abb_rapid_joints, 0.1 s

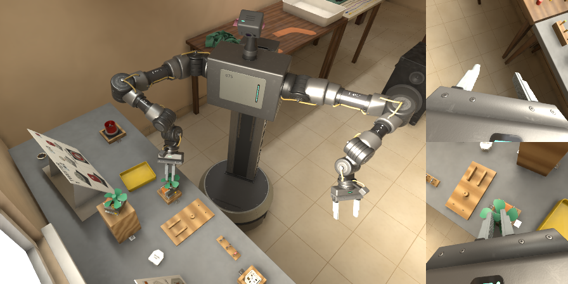R joints 94 35 -112 123 -56 -40 -28, 544 -181 122, 56 17 -81, 28 -96 0, 16. L joints -29 100 13 122 -55 -33 -29, 448 573 156, 50 29 -82, 50 -87 0, 73. Torso joints 743. Base. Camera 1199 288 1216, -63 -25 -73, -38 92 1
T_ROB_R: MoveAbsJ [94.5,35.4,-111.8,122.5,-55.7,-39.6,-27.9], vmax, fine, tool0;
T_ROB_R: g_MoveTo 16.2;
T_ROB_L: MoveAbsJ [-29.2,100.2,12.7,122.3,-54.9,-32.8,-29.2], vmax, fine, tool0;
T_ROB_L: g_MoveTo 72.9;
Set_torso [742.5];
Set_base [0.0,0.0,0.0];

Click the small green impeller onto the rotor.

T_ROB_R: MoveAbsJ [94.4,35.4,-111.8,122.5,-55.7,-39.5,-27.9], vmax, fine, tool0;
T_ROB_R: g_MoveTo 35.1;
T_ROB_L: MoveAbsJ [-29.3,100.2,12.7,122.2,-54.7,-32.8,-29.3], vmax, fine, tool0;
Set_base [0.1,0.0,0.0];
